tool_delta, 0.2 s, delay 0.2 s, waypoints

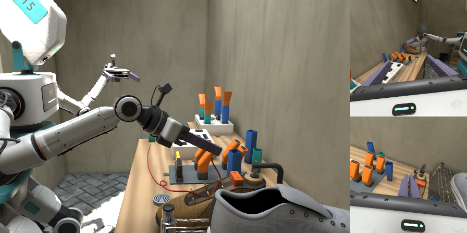R 109 236 648, 85 47 23, 29 -6 -96, 5. L -257 108 1340, 49 15 -86, -86 -7 -50, 128. Base. Camera 431, 0 22 98, 100 -1 0

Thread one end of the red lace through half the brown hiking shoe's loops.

R549430450536483471495 L500500500 B500500500
